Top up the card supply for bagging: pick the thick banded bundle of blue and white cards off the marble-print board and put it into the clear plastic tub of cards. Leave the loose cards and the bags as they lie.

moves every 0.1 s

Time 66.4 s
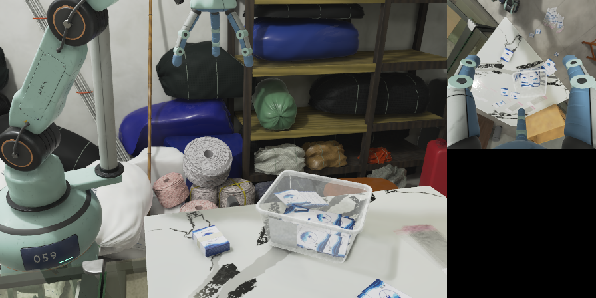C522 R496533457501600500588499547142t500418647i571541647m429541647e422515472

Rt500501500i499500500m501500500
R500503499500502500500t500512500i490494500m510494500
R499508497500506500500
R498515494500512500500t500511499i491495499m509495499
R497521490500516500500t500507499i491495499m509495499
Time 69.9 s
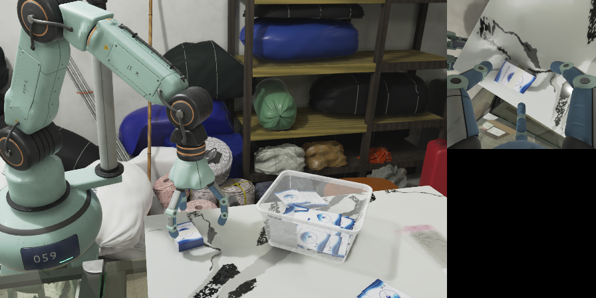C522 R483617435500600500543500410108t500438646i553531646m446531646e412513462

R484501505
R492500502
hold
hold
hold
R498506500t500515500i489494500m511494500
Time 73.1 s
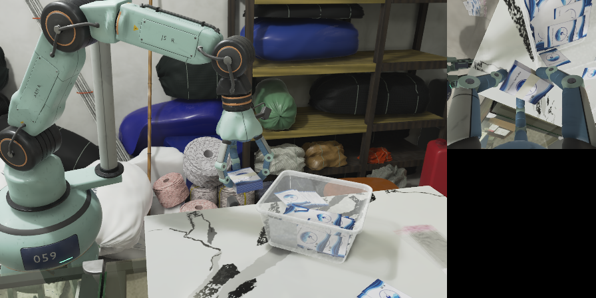C522 R514592439509600498527495404057t500466646i533517646m467517646e424519464

R554496506500505496500
R555502506499506496500
R551509505499506496500i474490491m526490491
R545513504499505496500
R532514502499504496500
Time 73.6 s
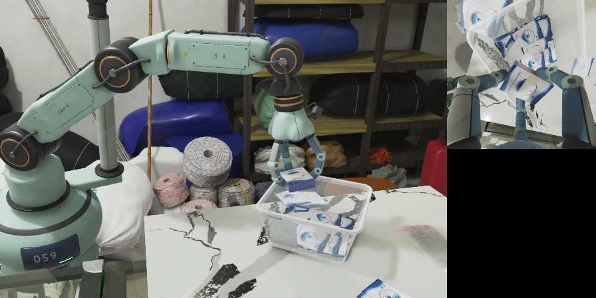C522 R541595443515599496516494402057t500466645i533517646m467517646e448542465

R518512501499503497500
R508506501
hold
R500500500500500499500
hold
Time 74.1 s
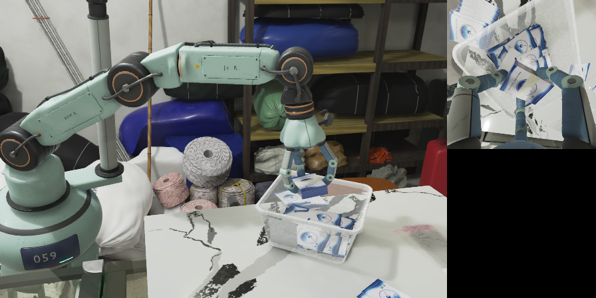C522 R546598443517598495513493401057t500466645i533517646m467517646e451547466

hold
R501506499501500500500
R501514498502500501500
R500525498503499502500
R500532499504499503500
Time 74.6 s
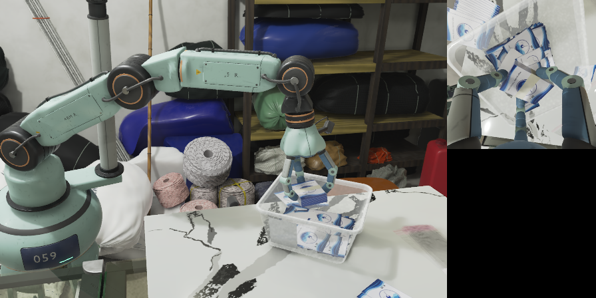C522 R546605443516599498514496401057t500466645i533517646m467517646e452549464

R500533499505500503500
R500532499505500503500
R500526500504500503500i474491491m527490491
R500520500502500502500
R500514500501500501500
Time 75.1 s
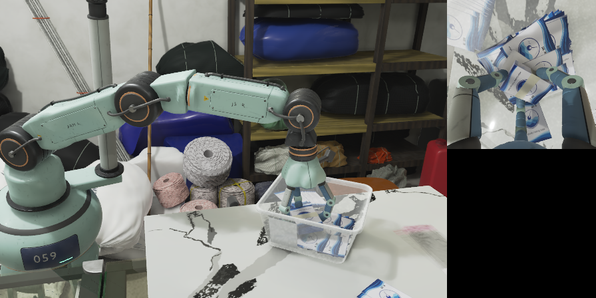C522 R546619443511599505514503401057t500466645i533517646m466517646e456557462

R500508500501500501500
R500504500
hold
R500500500
hold
Rt500510497i480492494m521492494
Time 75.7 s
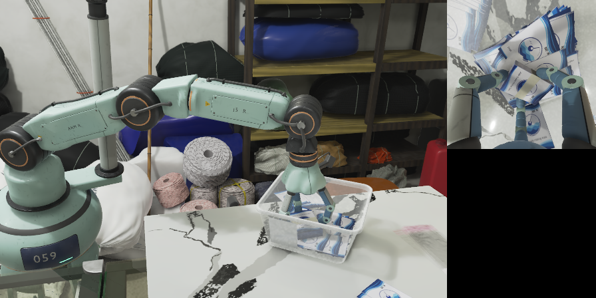C522 R546623443510599506514505401057t500467645i533518646m466518646e456559462

R500500500t500503499i493497499m508497499
R500499500t500499500i501500500m499500500
Rt500497500i502501500m497501500
R500498500t500495500i504502500m496502500
R500493500500500499500t500480501i514509500m486509500
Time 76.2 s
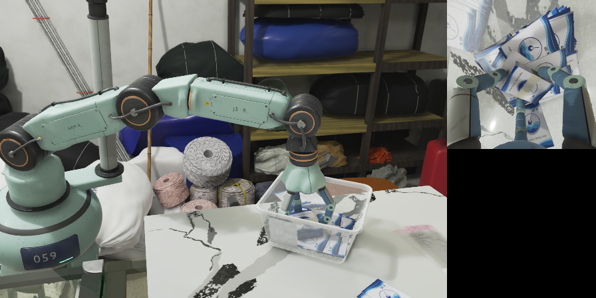C522 R546622443510599506514505401065t500462646i537520647m463519647e456559462

R500487500499500499500t500473501i521514500m480513500
R500477500498500498500i516511500m484511500
R500467501497500497500t500489500
R499456501496500496500m498502499
R498452500495500496500
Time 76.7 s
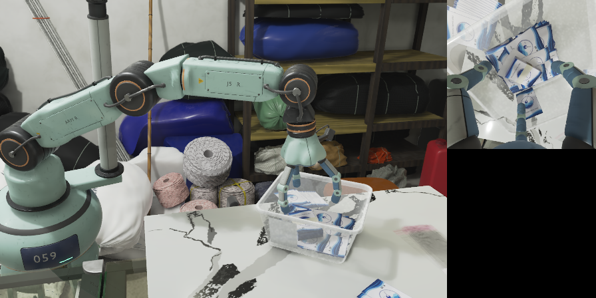C522 R546604443515599501514498401110t500437647i554532647m445531647e453551463

R497454501495500496500
R496461502496501497500
R495471502497501498500
R495482501498500499500
R497492501
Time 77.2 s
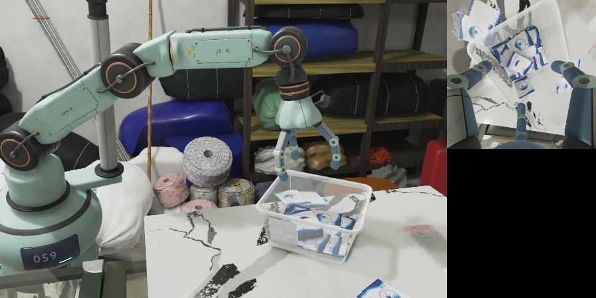C522 R544588443520598495513492401110t500437647i555532647m445531646e448542466

R499498501
hold
hold
hold
hold
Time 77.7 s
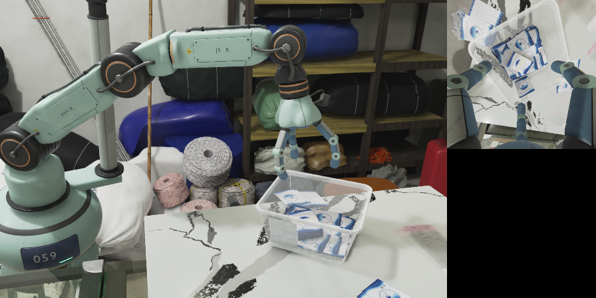C522 R544587443520598495513492401110t500437647i555532647m445531646e448542466

hold
hold
hold
hold
hold
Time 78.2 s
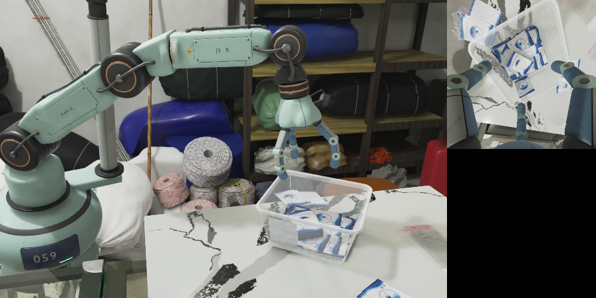C522 R544587443520598495513492401110t500437647i555532647m445531646e448542466

done
